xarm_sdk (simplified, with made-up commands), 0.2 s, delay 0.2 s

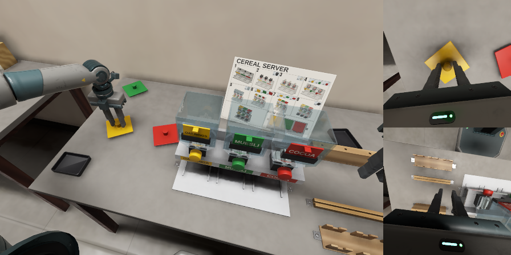R 437 -346 238, 0 0 -100, 0 100 0, 29. L 599 477 27, 0 0 -100, 9 -100 0, 39. Base. Camera 131 19 636, 64 16 -75, 24 -97 0
right.set_servo_cartesian([437.1, -345.8, 237.8, 179.9, -0.1, -179.9])
right.set_gripper_position(191)
left.set_servo_cartesian([598.8, 477.1, 27.4, 180.0, 0.1, 5.1])
left.set_gripper_position(257)
base.move(0.0, 0.0, 0.0)

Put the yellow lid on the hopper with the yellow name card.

left.set_servo_cartesian([597.5, 475.2, 34.2, 180.0, -0.1, 4.9])
left.set_gripper_position(0)
base.move(0.1, 0.1, 0.0)
